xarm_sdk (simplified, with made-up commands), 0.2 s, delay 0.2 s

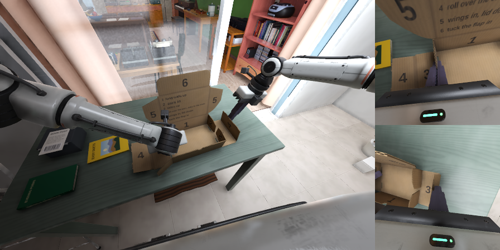R 521 -311 868, 10 29 -95, 17 -95 -27, 0. L 474 11 819, 55 7 -83, 12 -99 0, 2. Base. Head -12 49. Camera 145 -16 1298, 65 -14 -75, -21 -98 0
right.set_servo_cartesian([521.4, -310.6, 867.5, -164.2, -8.2, 7.9])
right.set_gripper_position(0)
left.set_servo_cartesian([474.2, 11.3, 819.4, -179.9, -33.8, 6.6])
left.set_gripper_position(14)
base.move(0.0, 0.0, 0.0)
head.move(-12.0, 48.6)

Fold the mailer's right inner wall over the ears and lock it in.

right.set_servo_cartesian([519.5, -286.4, 841.3, -163.9, -8.1, 7.9])
left.set_servo_cartesian([473.7, 13.3, 809.5, -179.1, -33.4, 6.2])
left.set_gripper_position(0)
base.move(0.3, -0.1, 0.0)
head.move(-12.1, 48.6)
